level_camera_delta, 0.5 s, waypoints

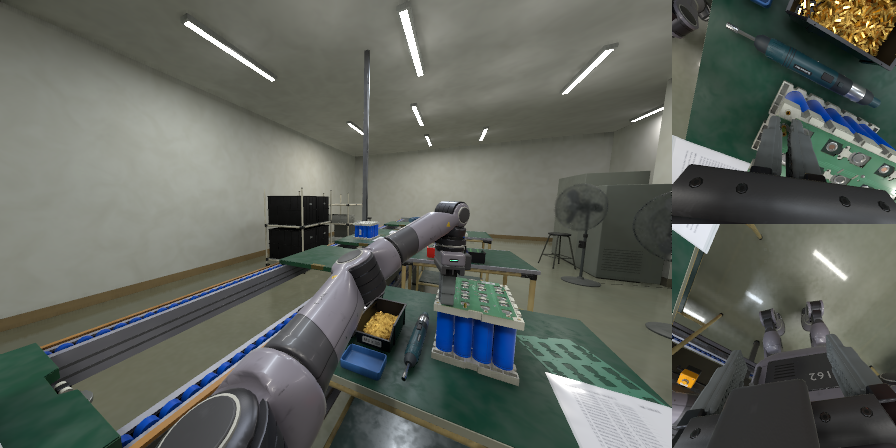R 263 48 11, 0 100 0, 30 0 -95, 94. L 275 242 537, -1 100 0, 25 0 97, 12. Camera 406, 0 11 99, 100 0 0

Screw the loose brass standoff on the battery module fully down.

R500500500 L500500500500500500488
